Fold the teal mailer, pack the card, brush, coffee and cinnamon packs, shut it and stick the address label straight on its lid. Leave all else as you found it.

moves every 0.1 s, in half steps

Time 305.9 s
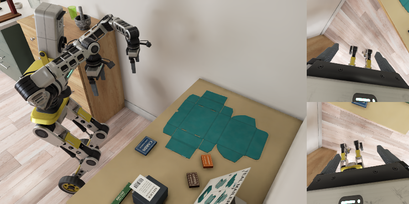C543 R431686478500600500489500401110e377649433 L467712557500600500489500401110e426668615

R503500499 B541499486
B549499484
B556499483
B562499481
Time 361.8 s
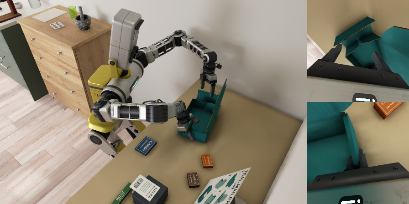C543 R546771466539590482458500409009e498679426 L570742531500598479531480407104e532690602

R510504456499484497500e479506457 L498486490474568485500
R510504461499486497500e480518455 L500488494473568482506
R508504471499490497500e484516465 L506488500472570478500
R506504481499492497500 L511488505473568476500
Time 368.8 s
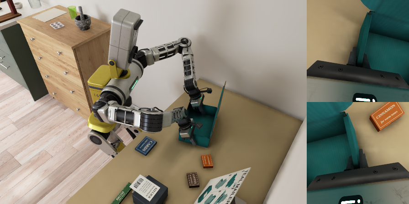C543 R547771459541590486467500406009e493681416 L568770515543589485467500406011e539698591

hold
L501544503
L501548503
hold
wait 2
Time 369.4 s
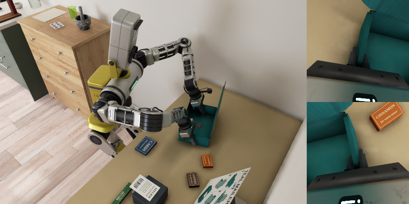C543 R547771459541590486467500406009e493681416 L568771515542590485467500406010e539698591

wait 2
L503532503
L502518505501498498497
L504502506
L506490507500500496490
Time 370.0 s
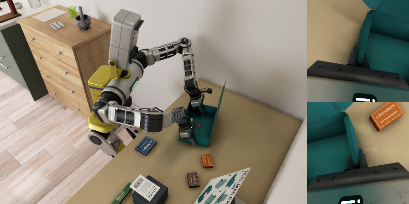C543 R547771459541590486467500406009e493681416 L567771515541590485467500405010e539698591

L507488505500500496500
hold
L504496502
hold
hold
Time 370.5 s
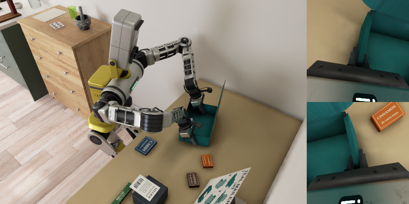C543 R548770459542590487468501405009e492681416 L568769516542590486467501405009e539697592

L502506501
L502514501
L502518501e502504496
L502522501499500497505
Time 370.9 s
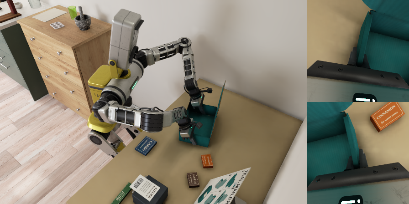C543 R548770459541590486467500406009e493681416 L568770516542590485467500406009e539697591

L503530499
L501536498500498496507
L501542498
L501548498497498497509
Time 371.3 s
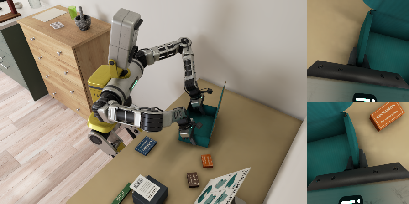C543 R547771459541590486467500406009e493681416 L568771515541590486467500406010e539697591

L501548498
hold
hold
hold
hold
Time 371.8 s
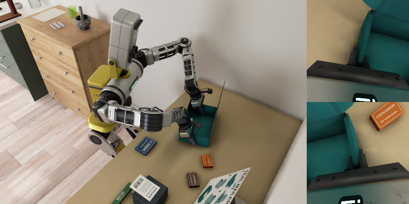C543 R547771459541590486467500406009e493681416 L568771515541590485467500406010e539698591

R506504496499500497500 L503524499500500494500
R508504497498502495510 L505504498500502494510
R508504497498502495506 L506500496499502493505
L506502496496500494500
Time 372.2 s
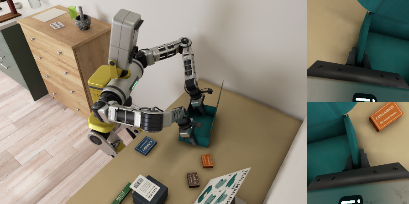C543 R548770459542589485466500406015e493681417 L568770515541590486466501406015e539697591

R503506497
hold
L503506499
hold
hold
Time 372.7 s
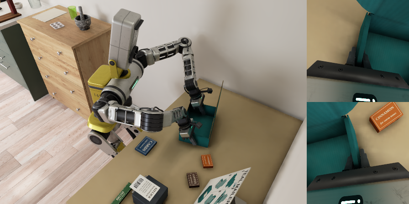C543 R548770459543589485466500406015e493681417 L568770515542589485466500406015e539697591

R496476500 L495474502
R487446505501500503500 L485440505500500500503
R474422511501502503500 L473416508499500502500
R462422512503504503507 L466414514502500505505
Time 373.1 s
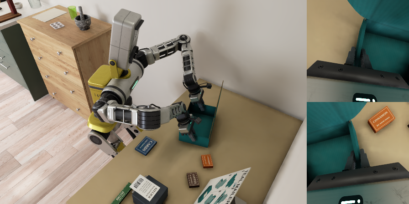C543 R545760460541590485465500406015e489674415 L565760516542590485466500406018e537693594

R456436512506514507500 L490422520505500513500e483458515
R449452507510528508525 L516434528509500521500
R445472501513544510500 L536454558508498523500
R442486498515558511529e486482498 L545474590505498519500
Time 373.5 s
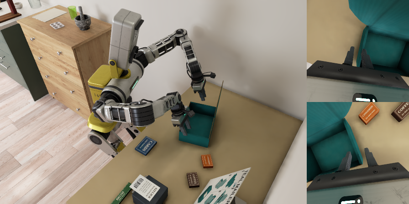C543 R534749461533593484448504415040e483668413 L567745524530595490467500406023e533686599

R441492497515564511500e488482502 L550500610504498517500
R441494497511566509527 L549516607505500515503
R440496494509566510500 L531516567
R440496494507566509500 L510508522
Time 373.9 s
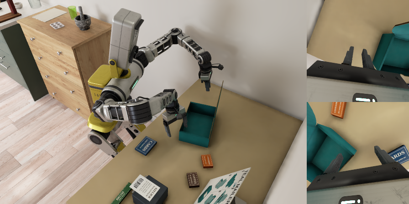C543 R522748460518596480414505450096e481664413 L576746544520598492467499406026e527690610

R438494494503566508500
R439494496501568507500e490482509
R439494496498568506500e489478511
R439494496495568507500e489480511 L500500500
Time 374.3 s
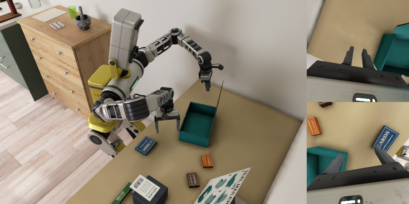C543 R508746459502597476400501497096e478661414 L576747544521598492467499406026e527691610

R440494494493566506500e491482511
R441494495490566504500e491482511
R441502495488560504500e495484513
R445516497490550504500e502490512
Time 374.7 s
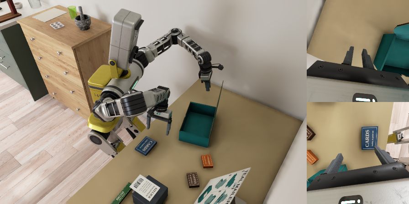C543 R495745458486595472410500544096e476657417 L576747544521598492467500406026e527691610

R453544498495532502500
R463564495497514501500
R477546497
R494516500
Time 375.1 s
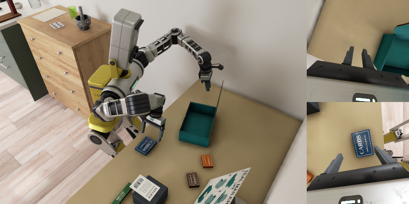C543 R487755457481594472418500557096e481659418 L576747544521598492467500406026e527691610

R500502500500500500500
hold
R497504501
R482524497
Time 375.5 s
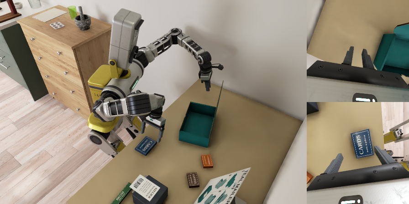C543 R487756457481594472418500557096e481660418 L576747544521598492467500406026e527691610

R468546493500498500497
R470554494
R480552496500500500497e530522517
R490546498e528524516
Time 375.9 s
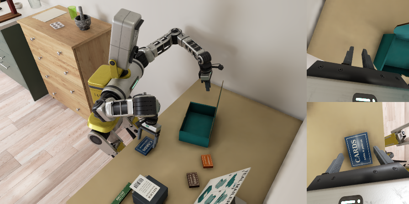C543 R481768456480594472417500556090e486664421 L576747544521598492467500406026e527691610

R496540500500500500497e526534504
R500524500e515526495
hold
hold
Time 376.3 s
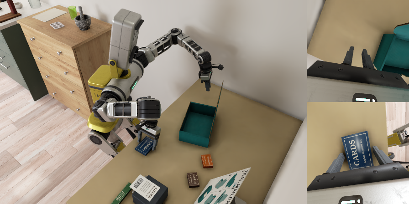C543 R481772456480594472417500556087e490669421 L576747544521598492467500406026e527691610

R500500500500500500497
hold
R500500500500500500497
hold
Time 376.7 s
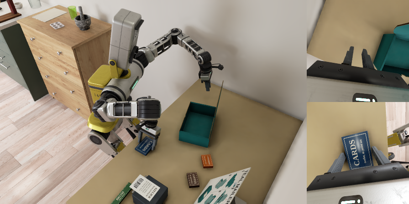C543 R481772456480594472417500556081e490669421 L576747544521598492467500406026e527691610

R500500500500500500497
hold
R500500500500500500497
hold
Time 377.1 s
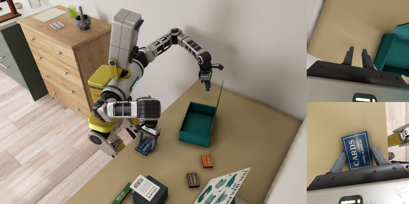C543 R481772456480594472417500556075e490669421 L576747544521598492467500406026e527691610

R500500500500500500497
hold
R500500500500500500497
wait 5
R497498501
hold
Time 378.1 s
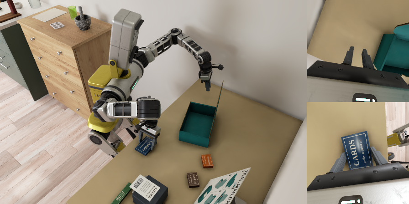C543 R481772456480594472417500556073e490669421 L576747544521598492467500406026e527691610

hold
hold
R508464501
R521424502
R533404503
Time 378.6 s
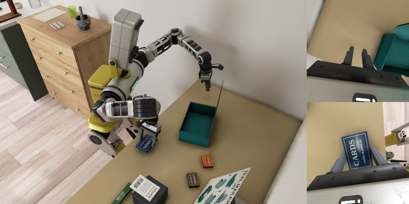C543 R483764456481594472417500556073e485664419 L576747544521598492467500406026e527691610

R547404507502496501500
R566420514504480500500
R577444523509464499500
R586468532511448500500e520506515
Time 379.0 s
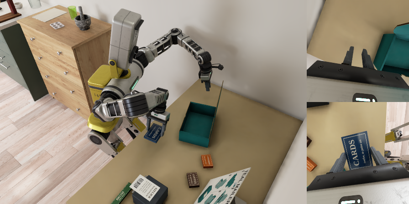C543 R495747459485595473410499544073e479659417 L576747544521598492467500406026e527691610

R591486536513438499500e531514519
R592492538512432498500e535518521
R590494540510430498500e535522521
R586496542507430494500e532522522
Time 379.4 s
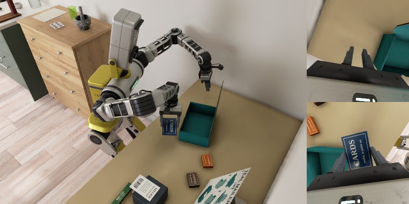C543 R515744467498597477400497497073e486663421 L576747544521598492467500406026e527690610

R583496541505432493500e529520523
R580496542502432494500e529520525
R581496540500430494500e528520527
R581498540497430492500
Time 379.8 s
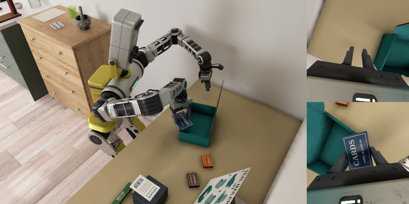C543 R533744476513598482414501449073e492667427 L576747544521598492467500406026e527691610

R582496538495432491500
R583498539491432490500
R580502536489434489500
R566518530490446492500
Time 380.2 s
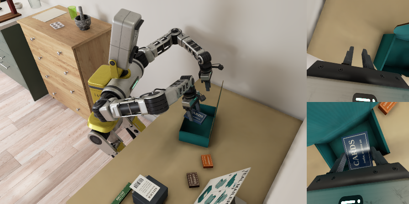C543 R550743485527595486450502414073e498672433 L576747544521598492467500406026e527691610

R548532520494462493500
R524526510497480497500
hold
R500500500
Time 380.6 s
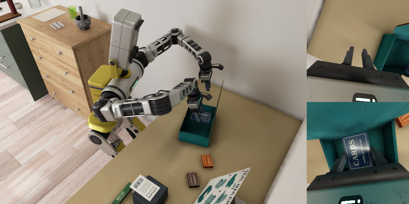C543 R556748488532594489466500406073e501676436 L576747544521598492467500406026e527691610

hold
R501506498
R500538500
R500572500500498500500
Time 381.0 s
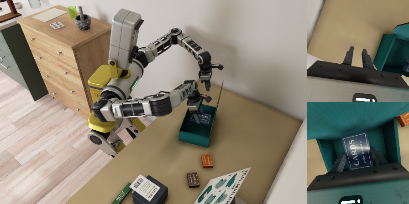C543 R557753487532594489466500406073e501678436 L576747544521598492467500406026e527691610

R500586500e517536511
R500582500
R502564501
R500546500
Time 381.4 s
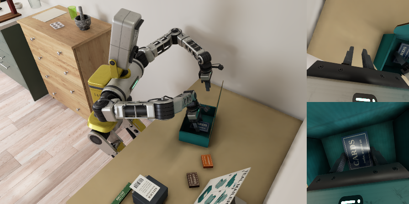C543 R557769487532594489467500406073e505686438 L576747544521598492467500406026e527690610

R500522500
R499506502500500500508
hold
hold
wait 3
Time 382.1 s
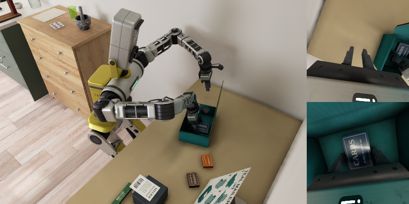C543 R557771488532594489467500406081e505687439 L576747544521598492467500406026e527690610

R501454498 L502466531502500505500
R499410497 L504432562503500508500
R486396488 L503416577502500510500
R470412472500500504500 L503418577504500510500
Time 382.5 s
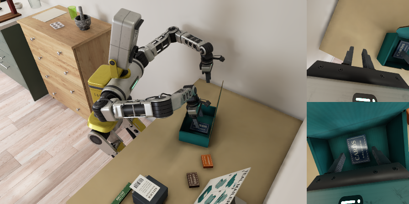C543 R556756487532594489467500406081e502679435 L576735555516598494467499405026e523689614

R451430447502500510500 L503418575504500510500
R430446428504500512500 L501424570503500508500
R419454419505500513500e431470411 L501452544502500505500
R417456418505500513500e423476414 Le496488500
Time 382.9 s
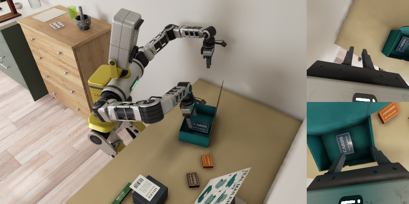C543 R542743473525596491467500406081e490671419 L577720568510599495467499406026e519687616

R417458418505500515500e419484419
R422460422503500514500 L500500500
R451474451502500510500
hold
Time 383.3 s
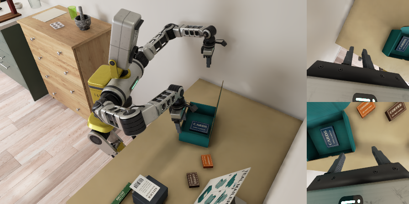C543 R527735458517598495467501406081e475669404 L577720568510599496467499406026e519686616

R498502499
hold
B498500499
B490500492
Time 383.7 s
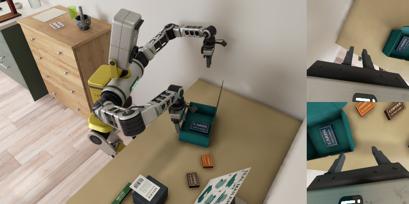C543 R527735458516598494467500406081e474670404 L577720568510599496467500406026e519686616

B476500478
R498498499 L496498498 B461501464
R496498498 B450502456
L498498499 B447502454
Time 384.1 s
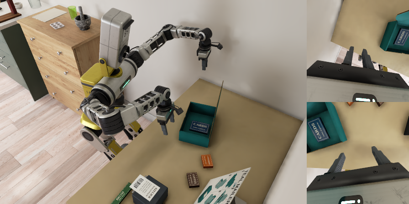C543 R508735455516599493458500409081e450670407 L567720560510599495459500409026e515686614

B453502458
B465501468
B481501483
L504502502
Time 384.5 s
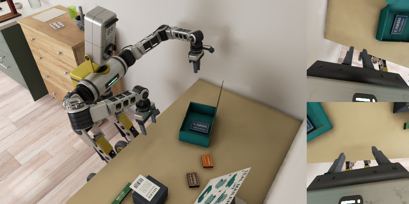C543 R486735455515598491450500414081e425670412 L556720554509599494450500413026e509686612

hold
hold
hold
hold
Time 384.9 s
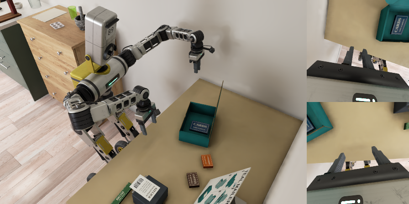C543 R487735455515598491450500414081e426670412 L557720554509599494450500413026e509686612

hold
R478506454509530499500
R456512408518560499485
R448516385520572498500
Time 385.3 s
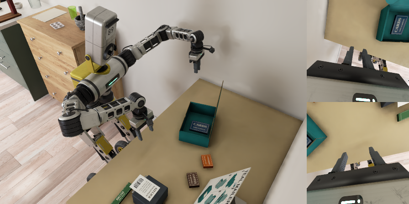C543 R482737442514599496428507431066e417673407 L557720554509599494450500413026e509686612

R449516388520572500486e396538463
R448514390519574501500e402538474
R448514390520574504500e410540482
R448516390520572504500e422542489
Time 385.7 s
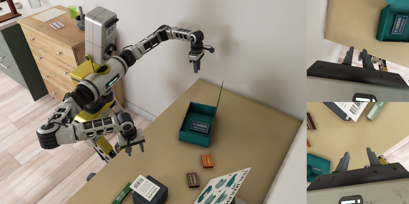C543 R471740418512599504403513481052e396682400 L557720554509599494450499413026e509686612

R448514390517572505500e435538495
R448514390517572507500e444534498
R450516392518570510500e459528500
R452520398517566511500e471522501
